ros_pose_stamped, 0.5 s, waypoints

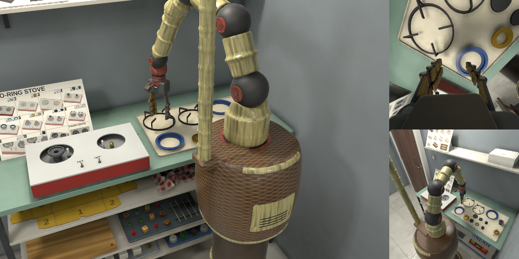R 577 142 130, -1 1 -100, -82 -57 0, 66. Base. Camera -943 639 1079, 76 -34 -55, -40 -92 1
pose: {position: {x: 0.5767, y: 0.1420, z: 0.1295}, orientation: {x: -0.885, y: 0.465, z: 0.005, w: 0.004}}
gripper: {position: 0.0663}
base: {forward: 0.0000, left: 0.0000, turn_left: 0.000}

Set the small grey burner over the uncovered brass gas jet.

pose: {position: {x: 0.6031, y: -0.0574, z: 0.1249}, orientation: {x: -0.885, y: 0.465, z: 0.003, w: 0.000}}
base: {forward: 0.0001, left: 0.0001, turn_left: 0.000}
